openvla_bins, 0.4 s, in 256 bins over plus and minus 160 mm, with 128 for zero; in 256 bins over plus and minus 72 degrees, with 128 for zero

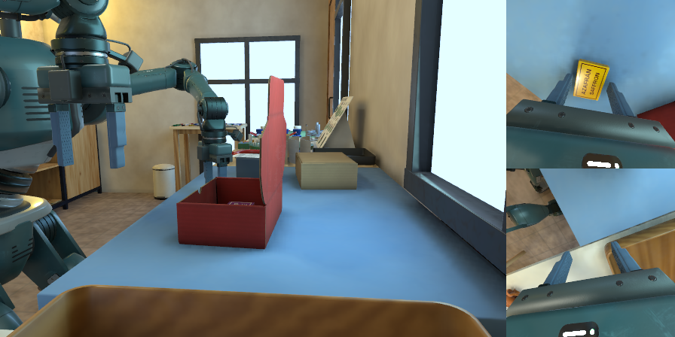R -220 -14 527, 1 98 17, 96 4 -28, 73. L -103 49 1056, 0 98 19, 55 16 -82, 64. Base. Camera 250, -1 -99 -17

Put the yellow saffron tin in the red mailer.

128 128 128 128 128 128 168 128 132 129 127 128 128 148 128 128 128
